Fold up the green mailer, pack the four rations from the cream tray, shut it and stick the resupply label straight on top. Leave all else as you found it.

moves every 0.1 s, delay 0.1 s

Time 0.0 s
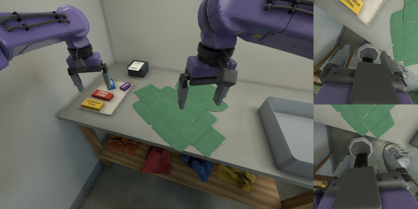C544 R530566318500600500599500515094e603528279 L441581354500600500599500515094e436520271 E492544

hold
R500498500 L500498500
R500493500e500493500 L500492500e500493500
R500484500e500485500 L500484500e500484500
R500476500e500476500 L500476500e500476500
R500468499e499471499 L500469499e500472500
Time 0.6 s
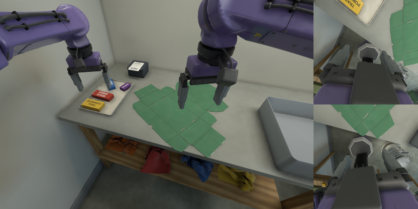C544 R530566318500600500599500515094e603528278 L441580354500600500599500515094e436520270 E492544

R500466499e498469498 L500466499e500471500
R500467500e499470499 L500467500e500472500
R500470500e499471499 L500470500e500472500
R500473500e500472500 L500472500e500472500
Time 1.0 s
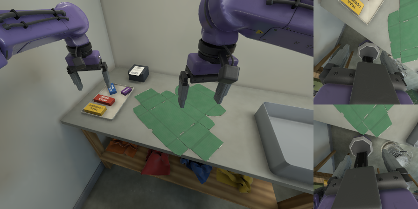C544 R530564318500600500599500515094e602527278 L441579354500600500599500515094e436520270 E492544

R500474500e500472500 L500473500e500472500
R500473500e500472500 L500473500e500472500
R500473500e500473500 L500473500e500472500
R500472500e500472500 L500472500e500472500
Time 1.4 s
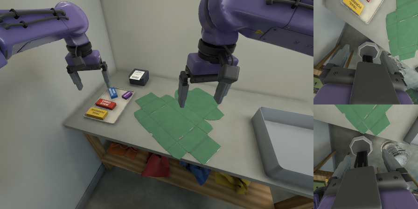C544 R530564318500600500599500515094e602527278 L441579354500600500599500515094e436520270 E492544

R500473500e501473501 L500473500e500472500
R500477500e502474502 L500477500e500472500
R500484500e502481502 L500485500e500478500
hold
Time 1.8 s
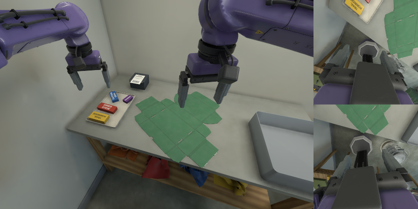C544 R530565318500600500599500515094e602527278 L441579354500600500599500515094e436520270 E492544

R500497500
hold
hold
hold
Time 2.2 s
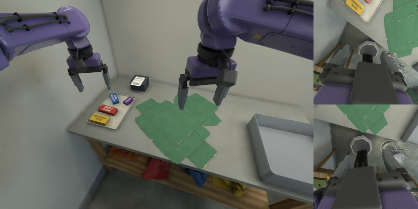C544 R530566318500600500599500515094e603528279 L441581354500600500599500515094e436520271 E492544

B500500499
B503500493
L500499500 B509500481
B515500465
R502501503 L502501503 B520499452
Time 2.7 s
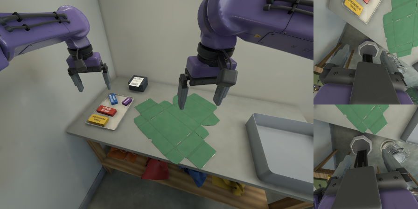C544 R530566318500600500599500515094e603528280 L441581354500600500599500515094e436520272 E492544

L503501503 B525499441
B529498433
B532498427
R501500499 B533498423
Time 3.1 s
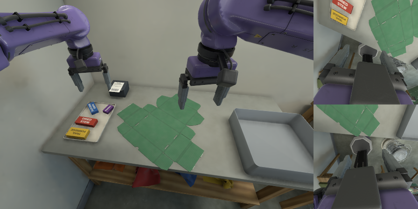C544 R530566318500600500599500515094e603528279 L441581354500600500599500515094e436520271 E492544

L501499501 B533498424
B532498426
R501499499 B530498432
B526498440
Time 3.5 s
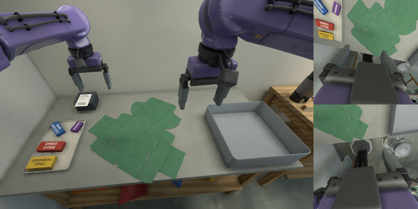C544 R531566318500600500599500515094e603528278 L441581354500600500599500515094e436520271 E492544

L500500498 B522499451
R499499498 L499499497 B516499464
L498499497 B510499478
L497499497 B504500490
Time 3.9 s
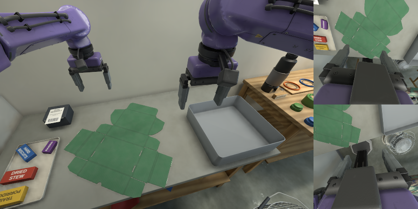C544 R531566318500600500599500515094e603528278 L441581354500600500599500515094e436520270 E492544

R498499498
hold
hold
hold
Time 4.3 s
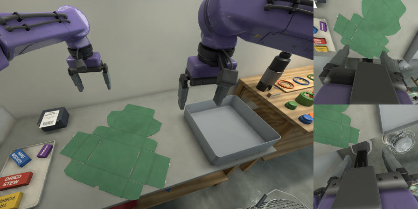C544 R530566318500600500599500515094e603528279 L441581354500600500599500515094e436520271 E492544

hold
hold
hold
hold
